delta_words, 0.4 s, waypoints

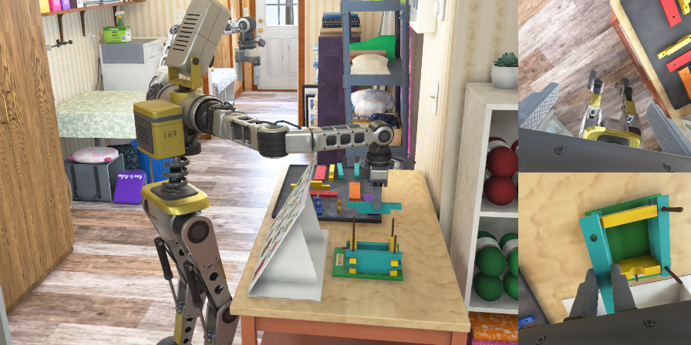R 318 629 1474, 0 100 0, -17 0 -99, 17. L -53 393 2185, 0 100 0, 57 0 -82, 110. Base. Camera 797, -1 34 94, 100 3 0

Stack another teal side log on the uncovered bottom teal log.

R right 2 down 39 away 1 tipaway 0 close 17 L right 0 B500500500
